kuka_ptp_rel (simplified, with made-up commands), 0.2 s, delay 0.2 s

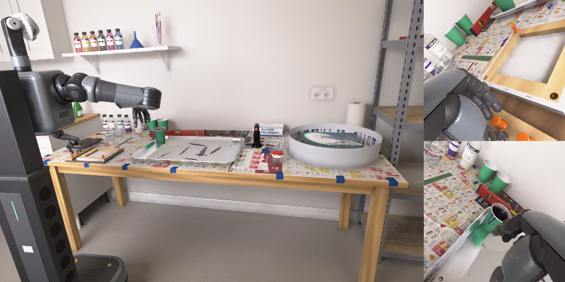R joints 24 75 -41 128 38 -63 63, 537 -239 224, 0 2 -100, 100 2 0, 96, tips 17 -13 122, 29 104 124, 6 107 125, -18 107 121. L joints 2 51 -31 108 43 -40 0, 516 233 47, 7 -3 -100, -82 57 -7, 27, tips 16 -25 123, 25 -69 125, 6 -69 125, -13 -40 67. Torso joints 716. Base. Camera -928 -974 603, 93 19 -31, 18 -98 -6

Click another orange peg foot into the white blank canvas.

L: PTP_REL {A1 -0.05, A2 -0.02, A3 -0.01, A4 0.00, A5 -0.06, A6 0.04, A7 0.01}
